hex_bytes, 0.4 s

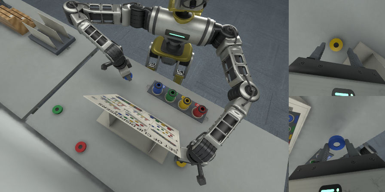R -70 656 425, 21 97 10, -40 -1 91, 51. L 215 684 -27, -4 98 -20, -98 0 20, 72. Base. Camera 744, 4 91 41, 100 -4 0

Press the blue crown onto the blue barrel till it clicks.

4EC4D47A4800800800A0B800800800800800800599800800800
